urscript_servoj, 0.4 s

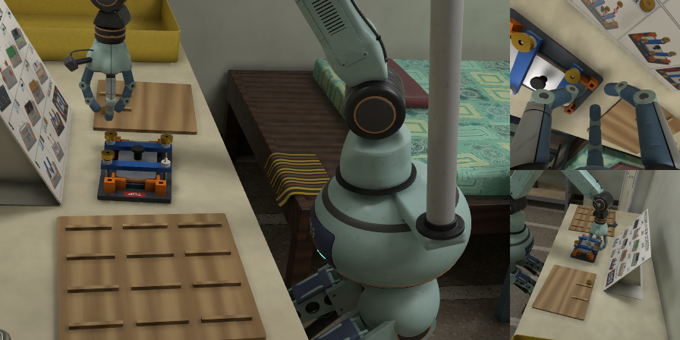R joints 20 18 93 4 58 68, 466 -166 105, 0 -1 -100, 0 -100 1, 33, tips 0 -25 147, 21 12 146, -21 13 146. Torso joints 152. Base. Camera 607 1414 837, -25 -85 -47, -97 23 11
servoj([0.3425, 0.3204, 1.6185, 0.0733, 1.0124, 1.1919])
rq_move(196)
set_thumb([0.000, -0.025, 0.147])
set_index([0.021, 0.012, 0.146])
set_middle([-0.021, 0.013, 0.146])
set_torso([0.152])
set_base([0.000, 0.000, 0.0000])

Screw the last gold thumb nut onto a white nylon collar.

servoj([0.4622, 0.3881, 1.5354, 0.0961, 1.0413, 0.3068])
rq_move(195)
set_index([0.021, 0.013, 0.146])
set_middle([-0.021, 0.013, 0.147])
